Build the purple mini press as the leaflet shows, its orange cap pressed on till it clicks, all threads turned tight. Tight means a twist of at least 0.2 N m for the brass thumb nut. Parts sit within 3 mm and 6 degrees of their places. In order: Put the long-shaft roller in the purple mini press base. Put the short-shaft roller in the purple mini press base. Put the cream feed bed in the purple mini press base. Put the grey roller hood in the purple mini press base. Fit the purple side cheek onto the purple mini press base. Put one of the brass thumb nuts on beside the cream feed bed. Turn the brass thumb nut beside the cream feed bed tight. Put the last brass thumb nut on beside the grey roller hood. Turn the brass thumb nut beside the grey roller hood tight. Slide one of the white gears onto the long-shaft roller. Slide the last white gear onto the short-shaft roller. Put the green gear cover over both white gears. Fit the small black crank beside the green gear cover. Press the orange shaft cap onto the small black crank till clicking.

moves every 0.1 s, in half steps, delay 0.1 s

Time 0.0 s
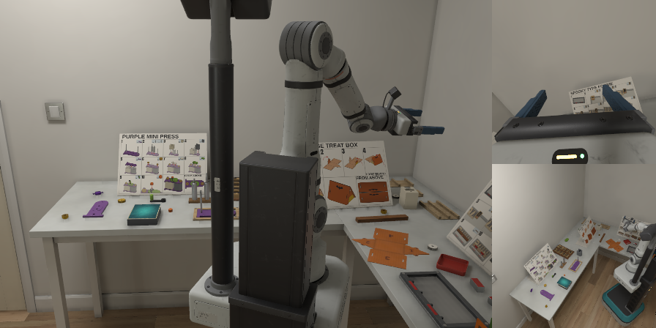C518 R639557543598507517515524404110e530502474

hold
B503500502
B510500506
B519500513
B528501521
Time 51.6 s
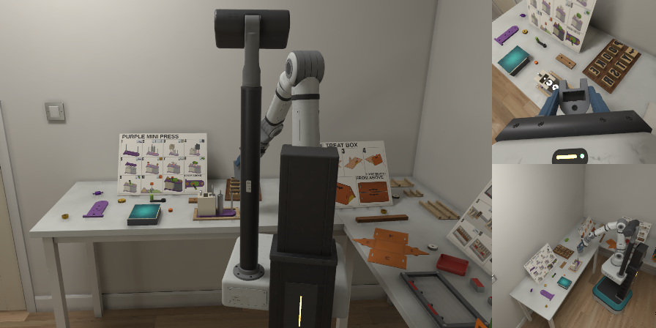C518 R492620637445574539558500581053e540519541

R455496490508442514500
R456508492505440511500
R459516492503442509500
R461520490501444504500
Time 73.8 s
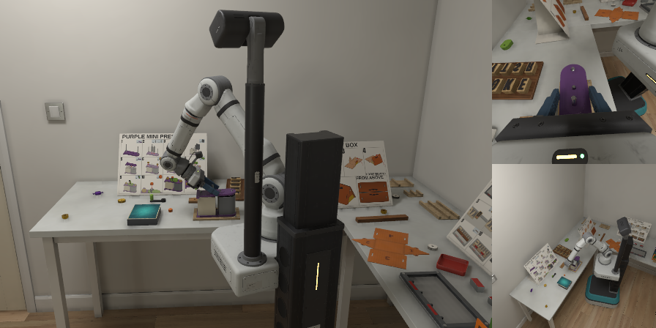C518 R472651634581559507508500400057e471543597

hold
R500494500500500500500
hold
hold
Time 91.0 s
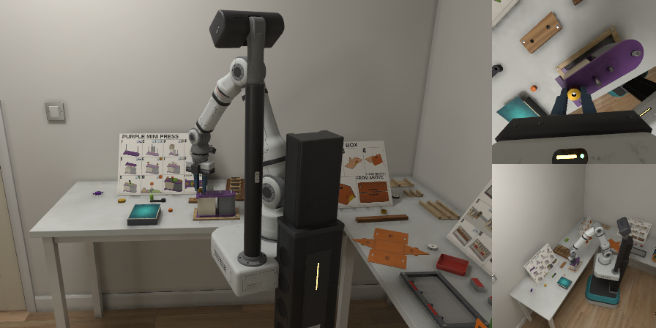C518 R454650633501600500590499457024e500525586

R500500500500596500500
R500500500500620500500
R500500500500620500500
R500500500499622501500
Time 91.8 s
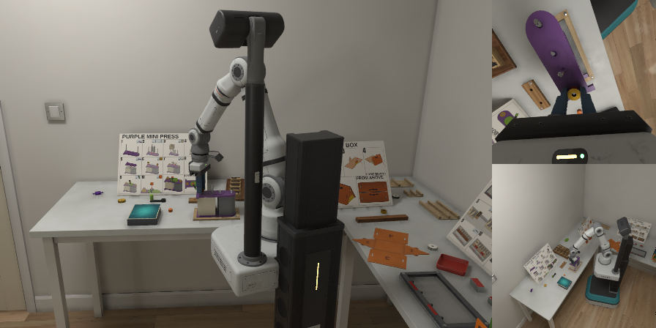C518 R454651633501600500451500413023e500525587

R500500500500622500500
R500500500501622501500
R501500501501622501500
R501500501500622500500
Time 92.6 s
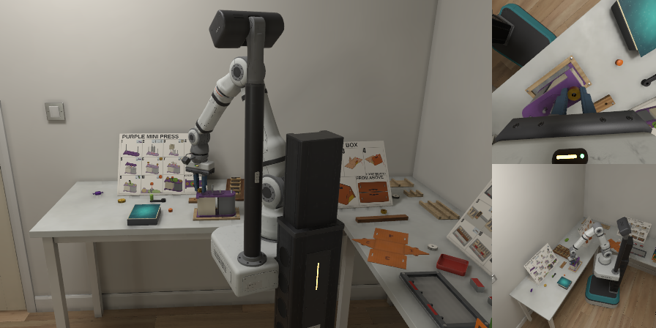C518 R454651633501600500422501563023e499525587

R503500500501622501500
R503500500500622500500
R503500500500622500500
R503500500501622501500
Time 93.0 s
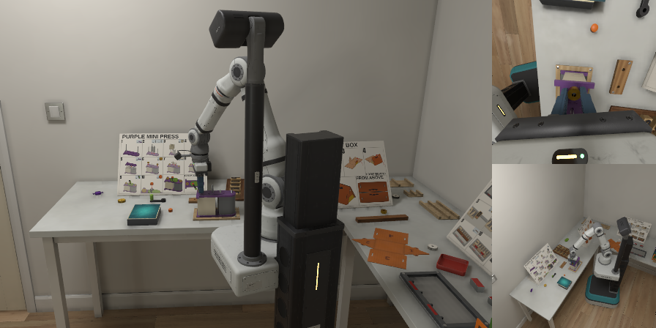C518 R454651633501600500499500600023e499525587

R503500500501614501500
R503500500500574500500
hold
hold
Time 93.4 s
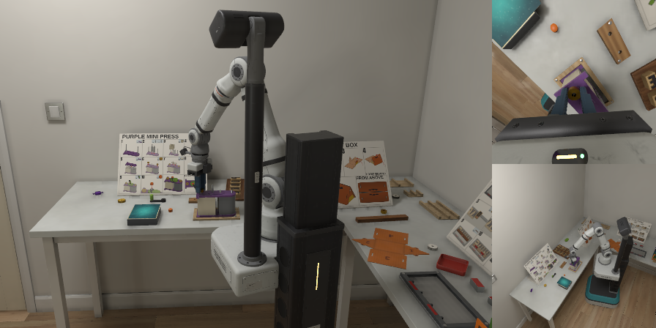C518 R454651633501600500551500586023e499525587

hold
R501500499500500500510
hold
hold
hold
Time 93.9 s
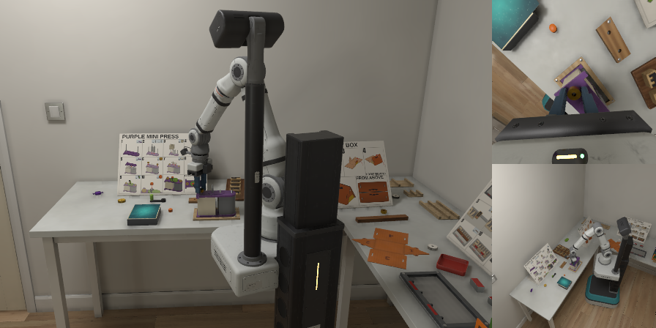C518 R454651633501600500551500586033e499525587

R500500500500472500500
R500500500500426500500
R500500500500390500500
R500500500500378500500
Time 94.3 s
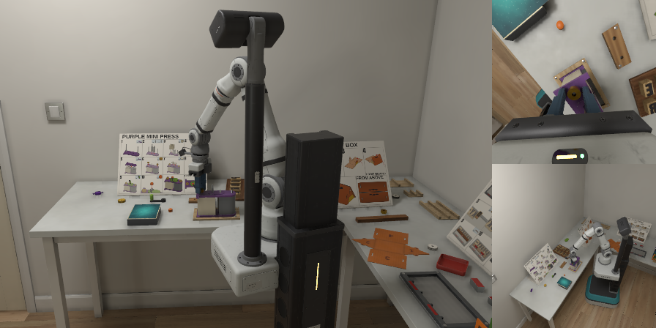C518 R454651633500600500520500598033e499525587

R500498500500376500500
R500498500500376500500
R500500500500376500500
R500500500500376500500
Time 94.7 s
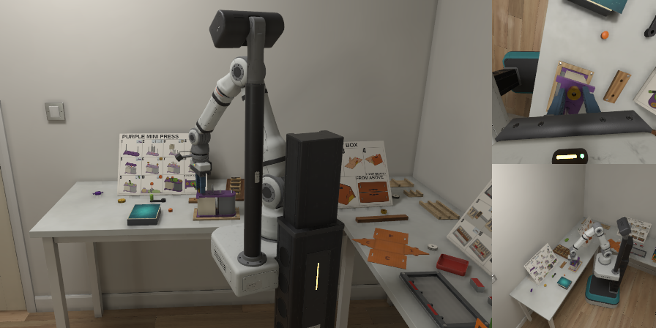C518 R454651633500600500436500577033e500525587

R500500500500374500500
R501500499500374500500
R501500499500376500500
R500500500501376499500
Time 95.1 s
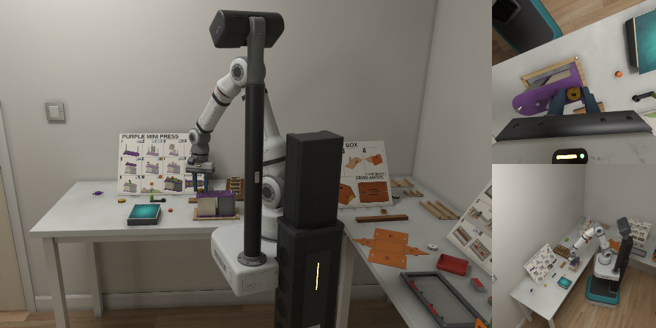C518 R454651633500600499400500498033e500525587

R500500500501376499500
R500500500500376500500
R500500500500376500500
R501498501500376500500
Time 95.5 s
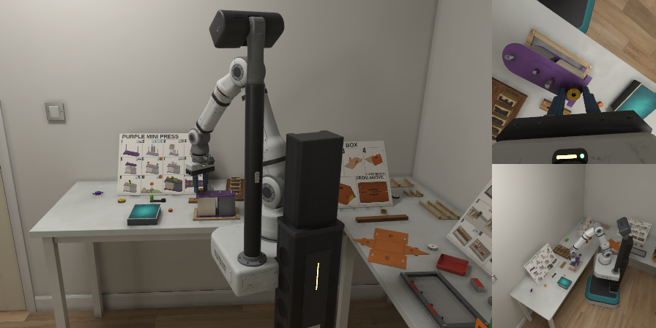C518 R454651633501600500439500421033e499525587

R500498500500376500500
R500500500500376500500
R500500500500376500500
R500500500501376499500
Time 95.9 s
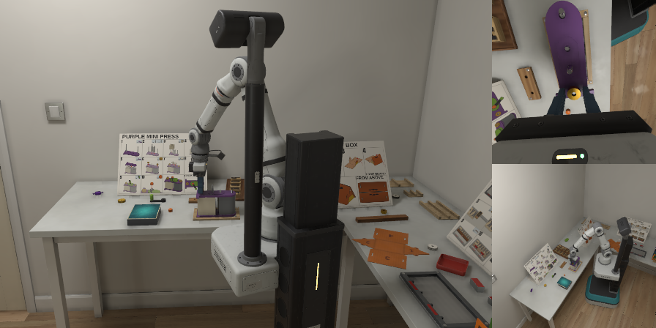C518 R454651633501600500523500403033e499525587

R500500500501376499500
R500500500500376500500
R500500500500376500500
R500500500500376500500
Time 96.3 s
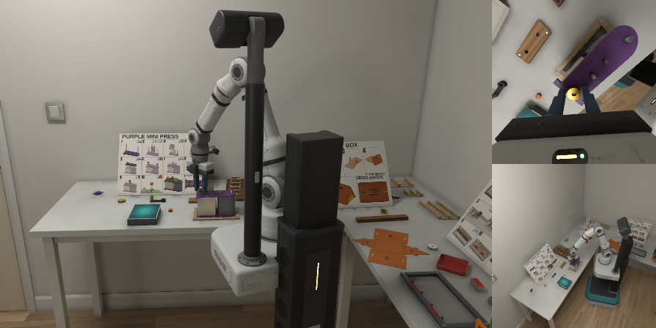C518 R454651633501600500590499457033e499525587

R501500499500376500500
R500498500500376500500
R500498500500402500467
R500500500500448500500
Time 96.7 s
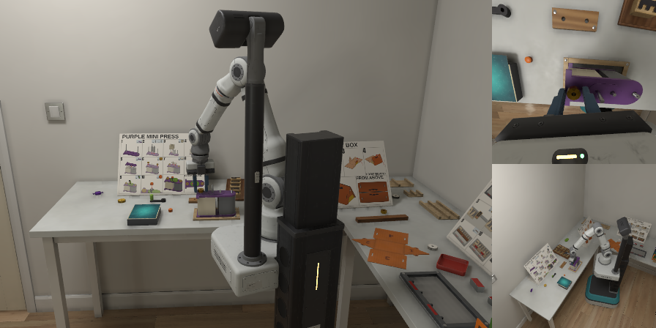C518 R454651633501600500591499542033e499525587

hold
hold
hold
hold
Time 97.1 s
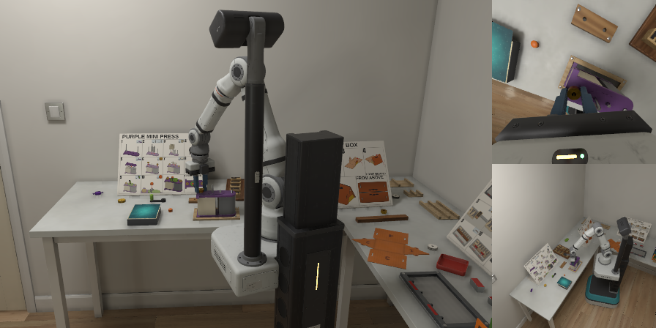C518 R454651633501600500585499553025e499525587

R500500500500528500500
R500500500500574500500
R500500500500610500500
R500500500500622500500
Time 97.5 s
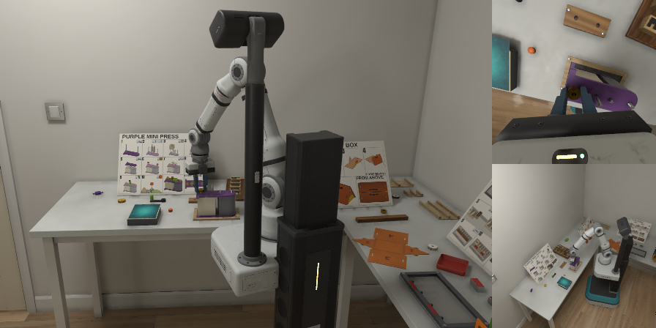C518 R454651633501600500598499522025e499525587

R500500500500624500500
R500500500500624500500
R500500500500626500500
R500500500500626500500
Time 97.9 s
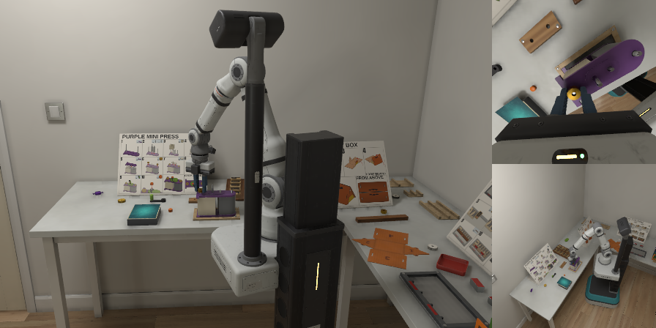C518 R454651633501600500579499438025e499525587

R500500500500624500500
R500500500500624500500
R500500500500624500500
R501500499501624501500
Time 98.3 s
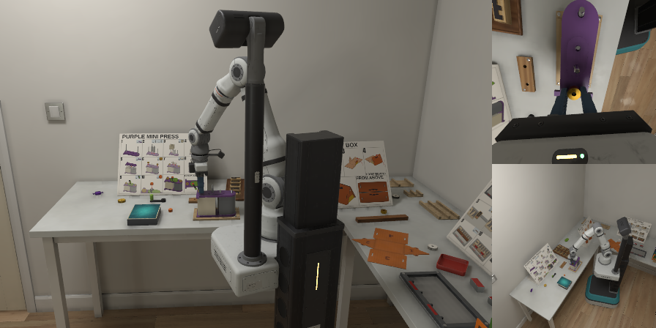C518 R454651633501600500501500400025e499525587

R501500499501624501500
R501500499500626500500
R500500500500626500500
R500500500500624500500
